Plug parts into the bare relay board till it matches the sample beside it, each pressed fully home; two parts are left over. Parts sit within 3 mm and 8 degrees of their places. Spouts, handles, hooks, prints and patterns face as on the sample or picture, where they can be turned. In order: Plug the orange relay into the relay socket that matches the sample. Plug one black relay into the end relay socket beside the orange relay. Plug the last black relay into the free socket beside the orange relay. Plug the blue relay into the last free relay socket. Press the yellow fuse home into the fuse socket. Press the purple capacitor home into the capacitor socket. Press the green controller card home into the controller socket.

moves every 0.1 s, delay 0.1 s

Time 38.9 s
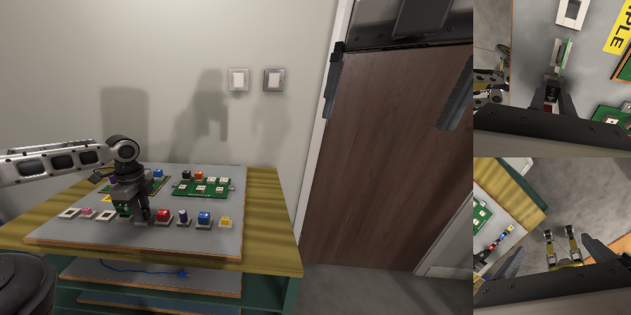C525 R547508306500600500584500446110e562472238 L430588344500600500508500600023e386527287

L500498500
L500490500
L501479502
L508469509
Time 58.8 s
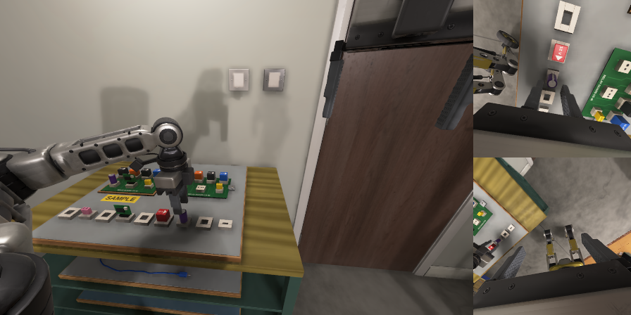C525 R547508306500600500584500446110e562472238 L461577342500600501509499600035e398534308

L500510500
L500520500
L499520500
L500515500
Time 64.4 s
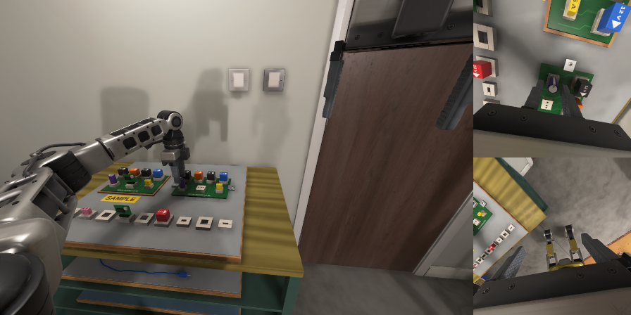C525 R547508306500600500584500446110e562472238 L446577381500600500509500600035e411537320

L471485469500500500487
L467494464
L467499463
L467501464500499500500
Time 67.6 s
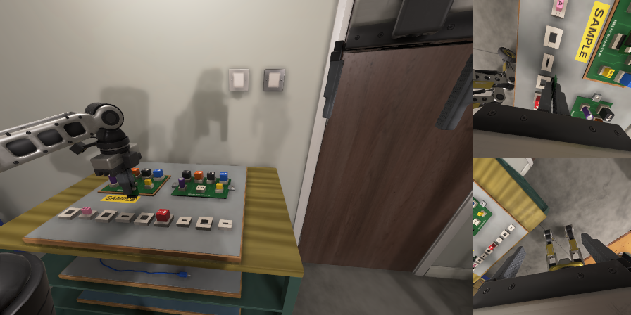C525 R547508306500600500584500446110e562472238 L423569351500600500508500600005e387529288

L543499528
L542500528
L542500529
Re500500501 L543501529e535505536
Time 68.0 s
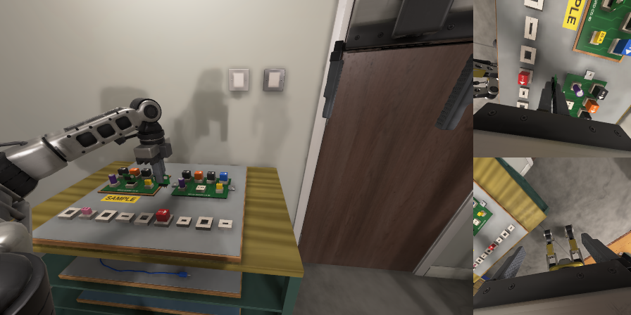C525 R547508306500600500584500446110e562472238 L442568364500600500508500600005e398534307

L543503528
L541507527
L536513524
L524517516
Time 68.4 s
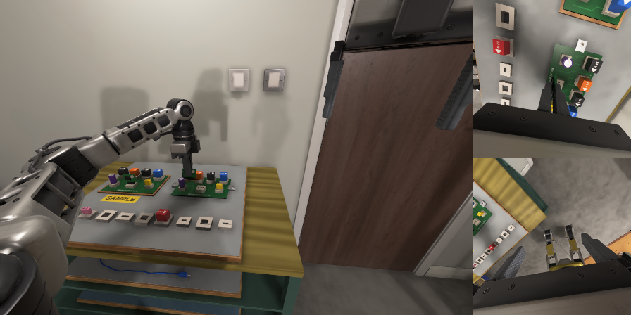C525 R547508306500600500584500446110e562472238 L460570376500600500508500600005e414536322

L512518508
L504511503
L501504501
hold
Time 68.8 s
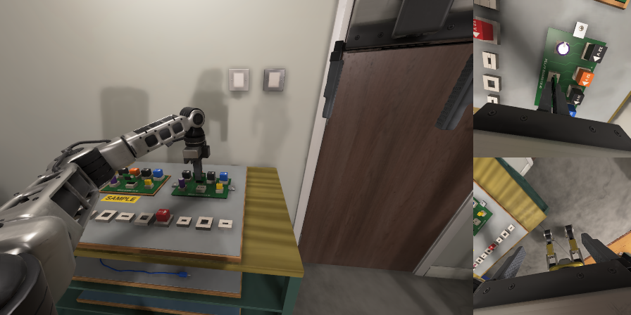C525 R547508306500600500584500446110e562472238 L465576380500600500508500600005e420538326

hold
L500504500
L500508500
L500509500
L500509500
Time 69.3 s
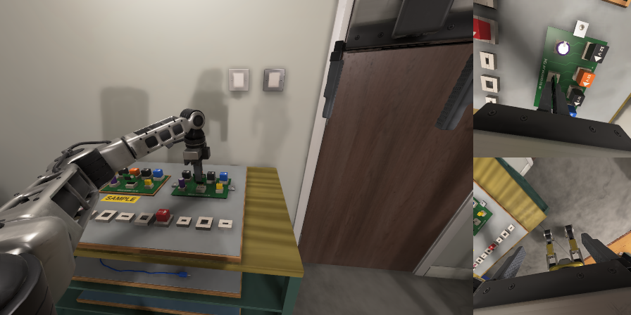C525 R547508306500600500584500446110e562472238 L465578380500600500508500600005e420539326

L500512500
L500515500
L500521500
L500526500
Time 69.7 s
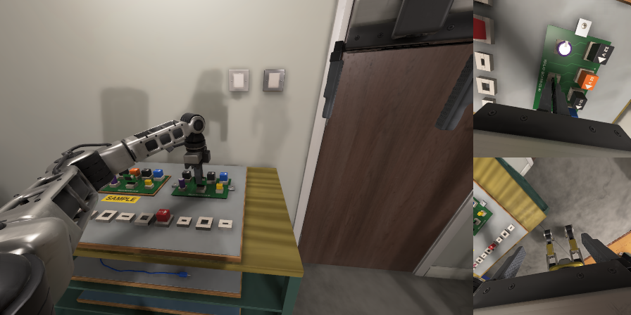C524 R547508306500600500584500446110e562472239 L465580380501600501508499600005e419540326

L499526500
hold
hold
hold
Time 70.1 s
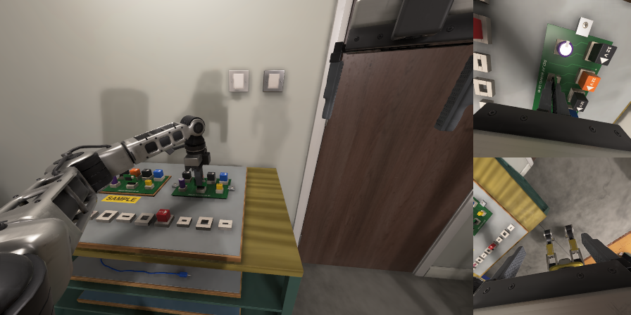C524 R547508306500600500584500446110e562472239 L465582381501600502508498600005e419540326

L500513500
L500504500
L500502500
L500500500499500501517
hold
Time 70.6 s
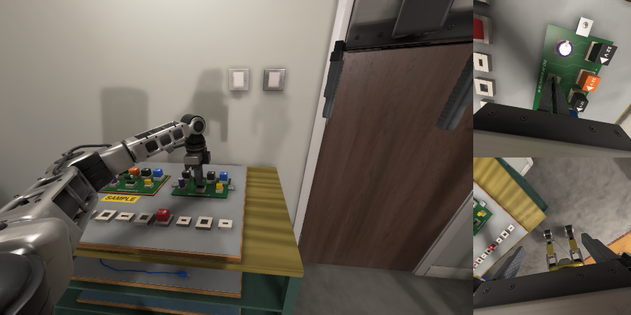C525 R547508306500600500584500446110e562472238 L465581380500600500508500600005e419540325

hold
hold
L500499500
L500491500
L500481500
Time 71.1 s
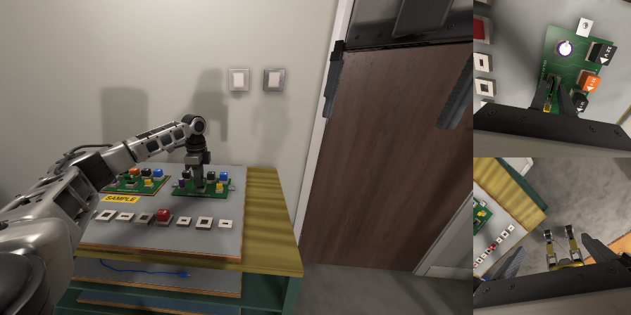C525 R547508306500600500584500446110e562472238 L465581380500600500508500600022e420540326

L500469498
L499460493500500500540
L498459482500500500540e494486498
L497464472500500500540e487485492
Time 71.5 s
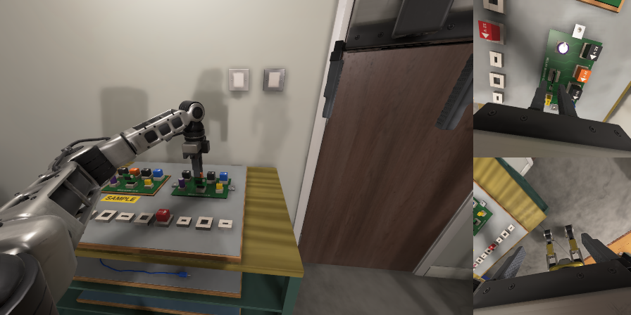C525 R547508306500600500584500446110e562472238 L465569378500600500508500600030e421537326

L496473464e481488488
L496481460e480492487
L497488466e483495488
L498493476e488495491
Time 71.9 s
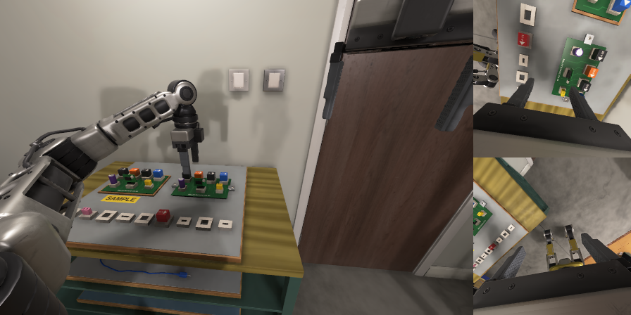C525 R547508306500600500584500446110e562472238 L464556364500600501508499600070e413532322

L499498488
L500500497
hold
hold
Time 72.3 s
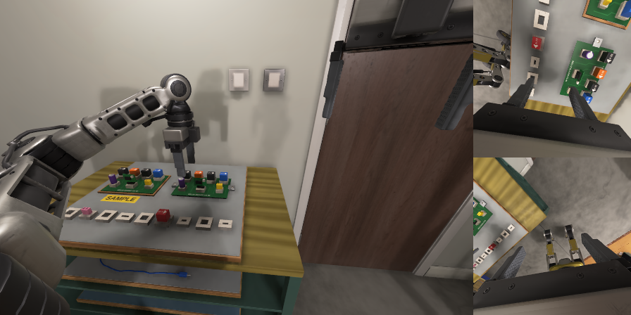C525 R547508306500600500584500446110e562472238 L463554357500600500508500600070e410530319

hold
hold
hold
hold
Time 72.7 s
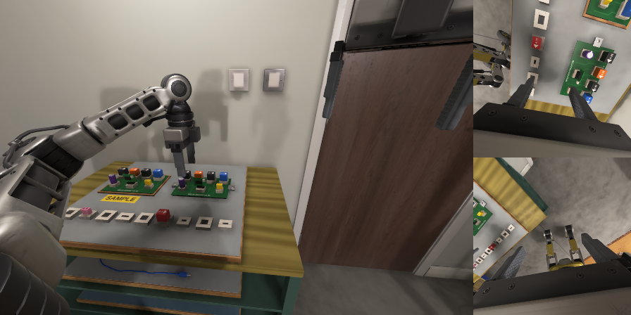C525 R547508306500600500584500446110e562472238 L463554357500600500508500600070e410530319

hold
hold
hold
hold
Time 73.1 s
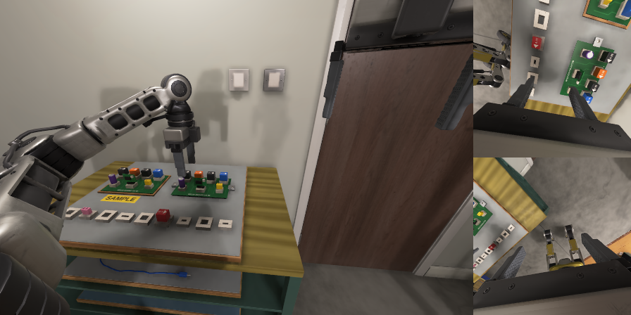C525 R547508306500600500584500446110e562472238 L463554357500600500508500600070e410530320

done
